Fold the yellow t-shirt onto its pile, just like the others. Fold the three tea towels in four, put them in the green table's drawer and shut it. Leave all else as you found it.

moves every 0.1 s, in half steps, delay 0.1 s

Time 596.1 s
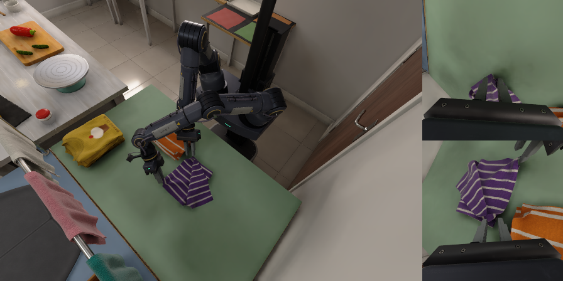C558 R488728366511577437409534525023e490609428 L456729332529584454506547588021e508650383

hold
hold
R497482506502500504500 L499466507510500510505
R492466514503500505503 L498438513518498520506
R489458522504500507500 L510428510515490524500
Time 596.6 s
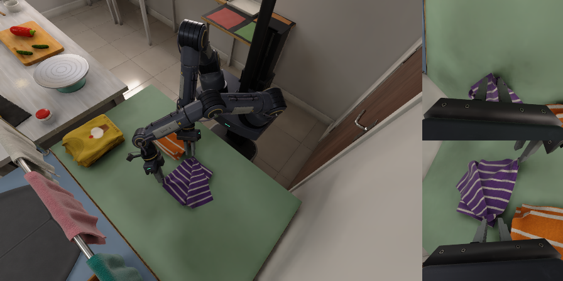C558 R488725367510578438409532525023e489606431 L456723332523588459502542591021e512642381

R487464526506502506504 L525450505511482521500
R485468526507504505500 L538466495510476518500
R485468526507506505506 L549474489507472517500
R482468530508510507500 L554480487507468517500
R483472532508512507500 L554482487507470517500
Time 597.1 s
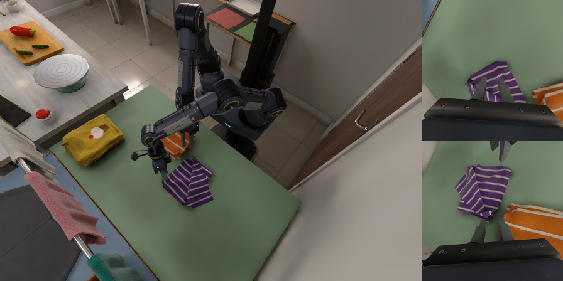C558 R483716373503581442409526531029e486599445 L465714331515594470476533591027e523627376

R481474533510514506500 L556482486507470517503
R480474534510514506503 L558480485505468518500
R481474536508514507500 L556482486505468518500
R481476536508512507500 L554482487507470517500
R482476535509512504500e490492544 L554484487507470517500
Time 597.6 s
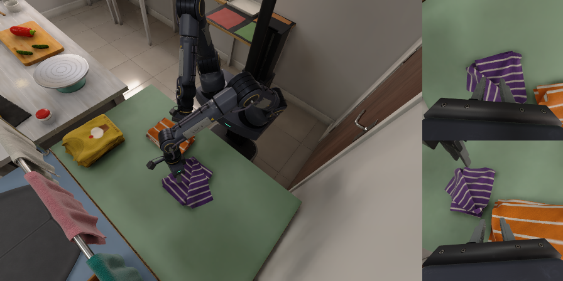C558 R478710382492586449412518543032e487595456 L479710328507597478448522583030e537616372

R479478536509514504503e486494546 L556486486507470517500
R480476538508514507500e494492544 L560496485507470517500
R482476537508514507500e499492539 L564506484508470514500
R481476536508514507500e502494538 L567520482507468512500
R481478536510514506503e501496536 L569530481507466508500
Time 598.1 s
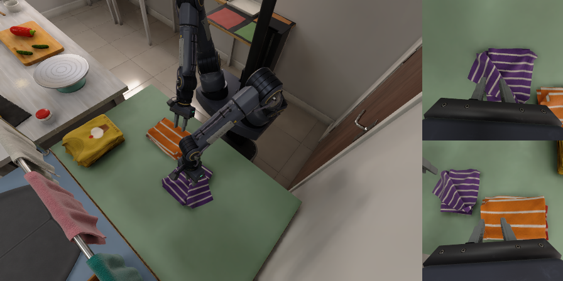C558 R473704391482589457417510555035e485593468 L494710323499599484425509566030e550609369

R479476536510512506500e502496538 L574540481508466507500
R479474536509512504500 L575544480508466507500
R481474536507514505500 L575546480507466508500
R482478535508514507500 L569542481506468506500
R490486524 L544526490505480504500
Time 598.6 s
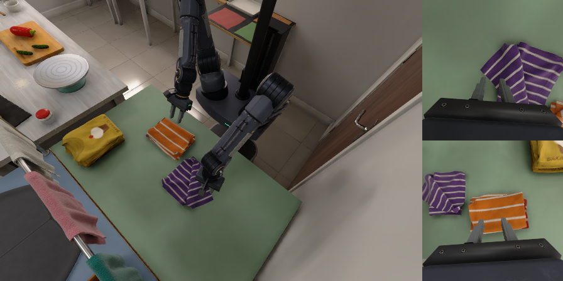C558 R467698400473590467424501565038e486592478 L513721318496599490409501541030e557610364

R496494509503502501503
hold
hold
hold
hold
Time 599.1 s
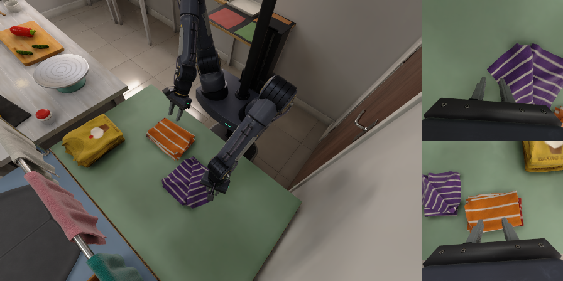C558 R466697401473591468424500566041e486592478 L515723317496600491408499538030e558610363

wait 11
L499514494
L497530486
L497542481
L498540483
L499540489
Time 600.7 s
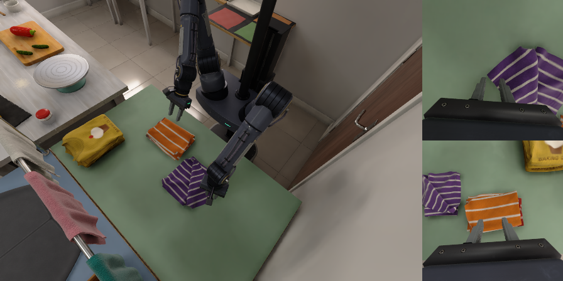C558 R466697401473591468424500566041e486592478 L514730314496600491408500538030e555615359

L498538496
L501524502
L501508502
hold
L501504502499500498496
hold
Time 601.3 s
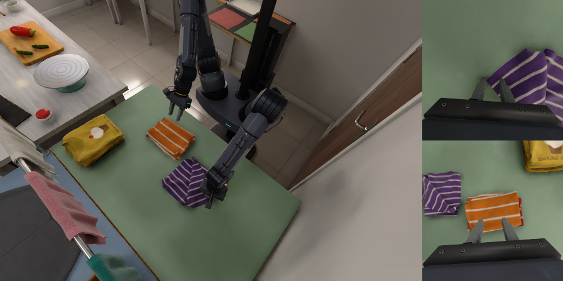C558 R467697401473591468424500566041e486592478 L514735313495599491408499538030e553618357

hold
hold
hold
L503504501500500500495
hold
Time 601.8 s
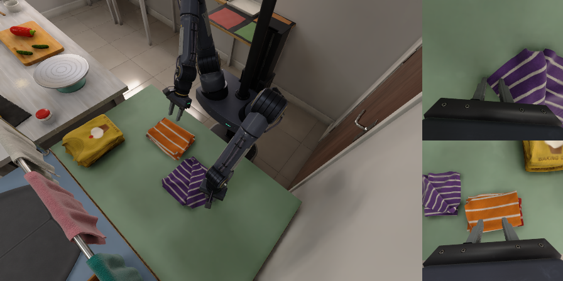C558 R466697401473591468424500566041e486592478 L514735313496599491408500538021e553618357

hold
hold
L504504500499498498495
hold
L504504503500500500497
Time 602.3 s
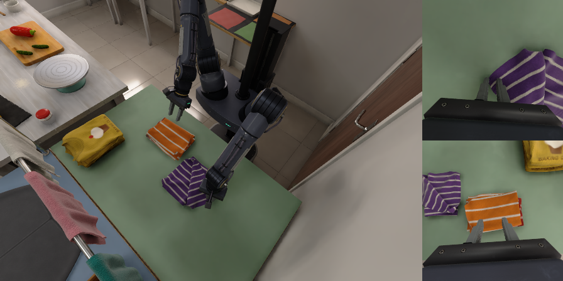C558 R466697401473591468424500566041e486592478 L514735313496599491407499537016e552618357

hold
L504504503500500500497
L504504503499500498500
hold
hold
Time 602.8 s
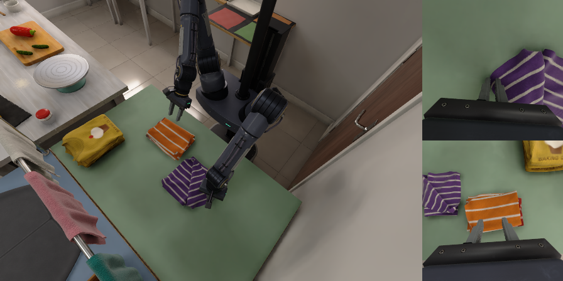C558 R466697401473591468424500566041e486592478 L514735313495599491407499538010e553618357

hold
L505504502500500500497
hold
hold
hold
L504504503499500498495
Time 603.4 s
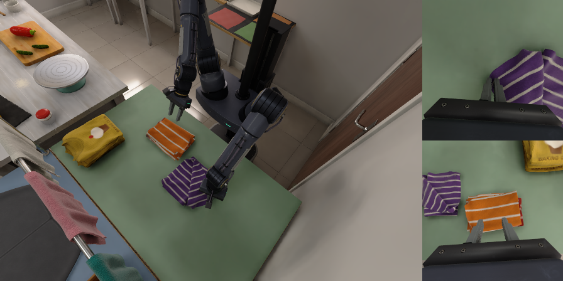C558 R466697401473591468424500566041e486592478 L514735313495599491407499538005e553618357

hold
hold
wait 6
L504502503
L501492502
L499480503
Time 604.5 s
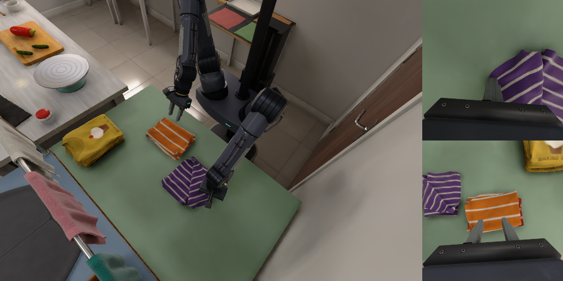C558 R466697401473591468424500566041e486592478 L514735313496599490407500538000e553618357

L495468503
L493464504
L495470503
hold
hold
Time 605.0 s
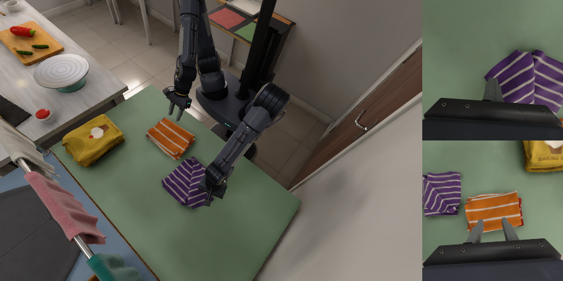C558 R467697401473591468424500566041e486592478 L513728314496599490407500538000e554615360

hold
L504504500507500501516
L508508498514500501533
L512512493516500500500
L512514496514500501500
L509518500509500500500
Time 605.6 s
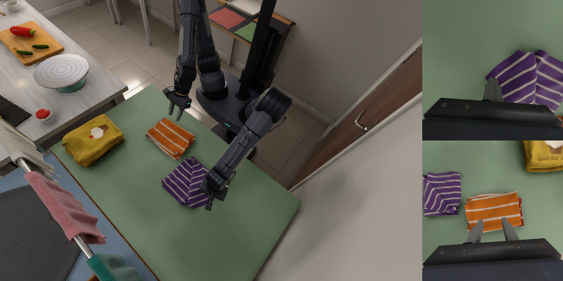C558 R467697401473591468424500566041e486592478 L514730313496600499407496538001e556618355

L504522500
L501524502
L499522503
L501512502
L501504502500500500495
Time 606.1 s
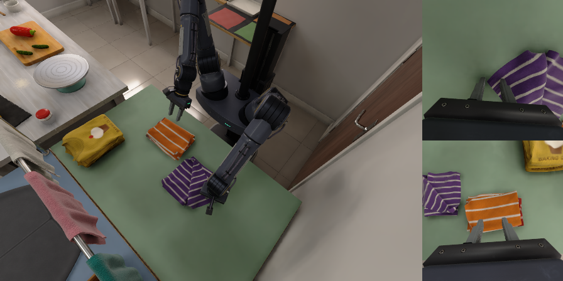C558 R467697401473591468424500566041e486592478 L515735313496600502407495537033e555621353

L498504501
L498504501500500500491
L496504502
L494504506501502502494
L496504505
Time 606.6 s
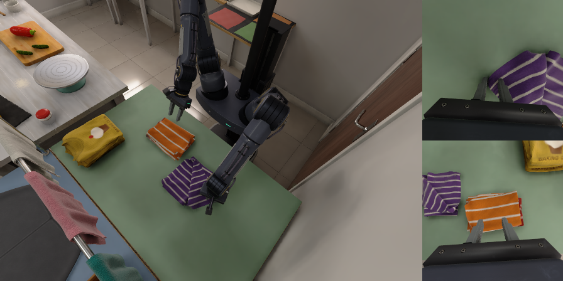C558 R467697401473591468424500566041e486592478 L514735313496600502407496537019e555622353

L497504504500500500496
L497504504
L497504504500500500495
L496504505
L497504504500500500497
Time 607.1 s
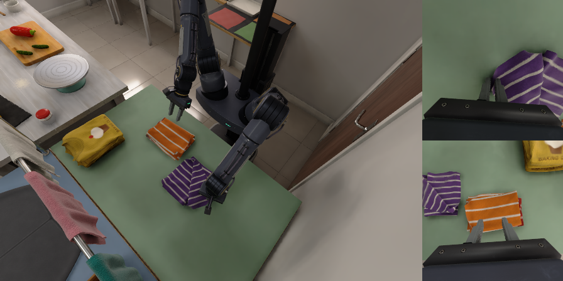C558 R466697401473591468424500566041e486592478 L513735313495600502408495538009e555622353

L497506504
L500506504499500498495
L497506504
L496506505
hold
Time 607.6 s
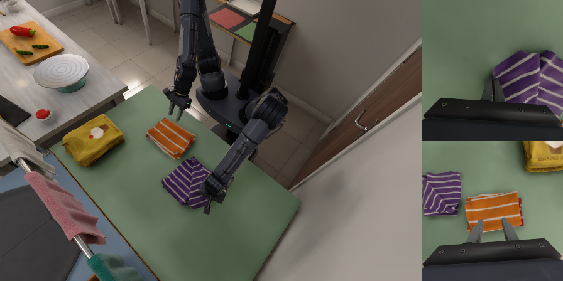C558 R467697401473591468424500566041e486592478 L512735313496600501407496538002e554622353

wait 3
L502504504
L502500504
L500490504
L497476504
L496466502
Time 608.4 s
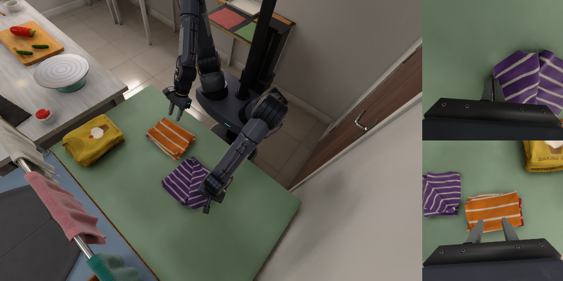C558 R466697401473591468424500566041e486592478 L512733314496600502407496538002e554621354

L496468502
L498478501
hold
L501498502
hold
